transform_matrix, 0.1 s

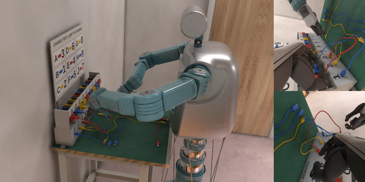R 499 36 103, 58 -19 -79, 32 95 0, 10, tips 17 29 106, 17 65 108, 7 43 74. L 543 229 170, 58 0 -82, 0 100 0, 9, tips 17 -30 106, 18 -64 108, 7 -43 74. Base. Camera 155 1277 847, 13 -89 -43, -98 -17 5
right matrix: -0.746 0.322 0.583 0.499 0.256 0.947 -0.194 0.036 -0.615 0.005 -0.789 0.103; gripper: 0.010; thumb: 0.017 0.029 0.106; index: 0.017 0.065 0.108; middle: 0.007 0.043 0.074
left matrix: -0.818 -0.003 0.575 0.543 -0.003 1.000 0.002 0.229 -0.575 0.000 -0.818 0.170; gripper: 0.009; thumb: 0.017 -0.030 0.106; index: 0.018 -0.064 0.108; middle: 0.007 -0.043 0.074
base: 0.000 0.000 0.000

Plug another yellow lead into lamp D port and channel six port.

right matrix: -0.701 0.481 0.527 0.483 0.383 0.877 -0.291 0.015 -0.602 -0.002 -0.798 0.104; index: 0.017 0.065 0.107; middle: 0.007 0.043 0.075
left matrix: -0.818 -0.003 0.575 0.541 -0.002 1.000 0.002 0.213 -0.575 0.000 -0.818 0.165; thumb: 0.018 -0.029 0.106; index: 0.017 -0.064 0.108
